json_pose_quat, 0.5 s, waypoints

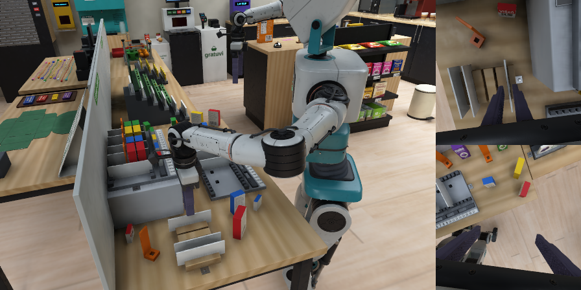R 400 -334 291, 0 0 -100, 0 -100 0, 128. L 434 394 86, 0 0 -100, 51 -86 0, 20. Base. Camera 176 1070 706, 20 -85 -49, -98 -22 -3
{"right": {"position": [0.400, -0.334, 0.291], "rotation": [0.000, -1.000, 0.000, 0.000], "gripper": 0.128}, "left": {"position": [0.434, 0.394, 0.086], "rotation": [0.002, 0.965, 0.263, 0.001], "gripper": 0.020}, "base": [0.000, 0.000, 0.000]}

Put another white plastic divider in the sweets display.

{"left": {"position": [0.434, 0.393, 0.051], "rotation": [0.001, 0.965, 0.261, 0.001]}}
